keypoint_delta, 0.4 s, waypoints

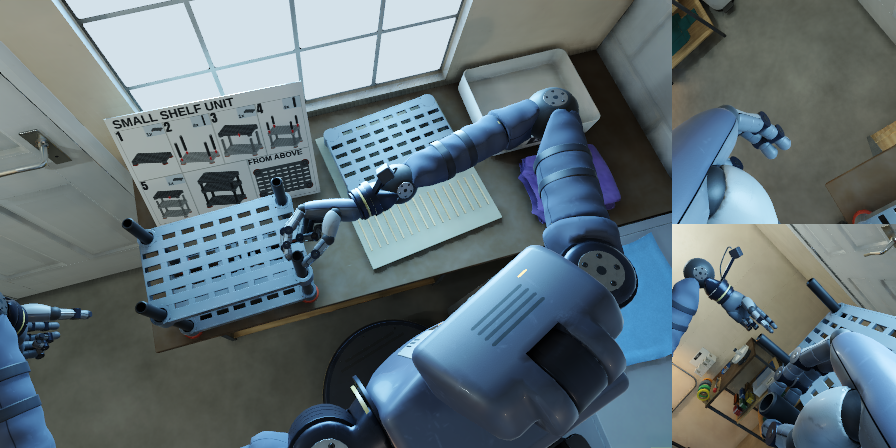R -67 757 212, -42 12 -90, -91 0 42, 17, tips 15 31 124, 24 62 125, 6 62 125, -10 43 56, -22 42 51. L -478 810 104, 45 88 14, 84 -47 26, 72, tips 15 -3 124, 24 -90 125, 6 -90 125, -10 -40 66, -21 -39 60. Base. Camera 1976, 0 94 34, 100 0 0

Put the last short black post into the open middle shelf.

R500501500487503507513503495t501514496i499493498m499492497r500499500l500500500 L500500500496502499504498501t500500500i500500500m500500500r500500500l500500500 B500500500
